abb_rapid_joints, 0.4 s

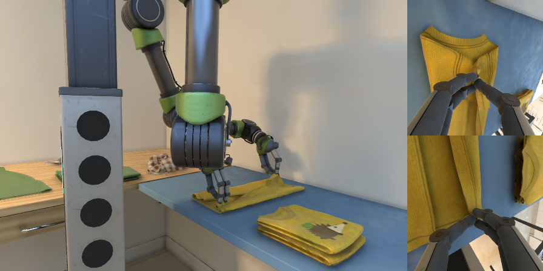R joints -55 -13 110 7 -89 139, 258 -22 839, 6 -49 -87, 10 -87 49, 0, tips 0 -7 145, 12 4 147, -12 5 147. L joints 3 16 70 70 -86 87, 577 76 865, 5 -49 -87, 8 -87 49, 0, tips 0 6 145, 12 -6 147, -12 -4 147. Torso joints 693. Base. Camera -178 -701 1133, 48 87 -12, 88 -48 2
T_ROB_R: MoveAbsJ [-55.3,-12.7,110.2,6.9,-89.3,139.2], vmax, fine, tool0;
T_ROB_R: g_MoveTo 0.0;
T_ROB_R: Set_thumb [0.0,-7.4,145.3];
T_ROB_R: Set_index [11.5,3.8,147.1];
T_ROB_R: Set_middle [-11.5,4.6,146.8];
T_ROB_L: MoveAbsJ [3.0,16.0,70.2,69.7,-86.2,86.8], vmax, fine, tool0;
T_ROB_L: g_MoveTo 0.0;
T_ROB_L: Set_thumb [0.0,6.3,145.2];
T_ROB_L: Set_index [11.5,-5.6,147.1];
T_ROB_L: Set_middle [-11.5,-3.9,147.0];
Set_torso [693.4];
Set_base [0.0,0.0,0.0];

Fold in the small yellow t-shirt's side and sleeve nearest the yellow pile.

T_ROB_R: MoveAbsJ [-57.2,-10.9,107.2,4.6,-90.3,141.0], vmax, fine, tool0;
T_ROB_R: g_MoveTo 0.2;
T_ROB_R: Set_thumb [0.0,18.7,129.8];
T_ROB_R: Set_index [11.5,-18.5,134.7];
T_ROB_R: Set_middle [-11.5,-16.9,135.2];
T_ROB_L: MoveAbsJ [5.0,17.1,63.5,72.2,-86.5,80.6], vmax, fine, tool0;
T_ROB_L: Set_thumb [0.0,-20.2,128.8];
T_ROB_L: Set_index [11.5,16.4,135.4];
T_ROB_L: Set_middle [-11.5,17.2,135.4];
Set_base [0.0,0.1,0.0];
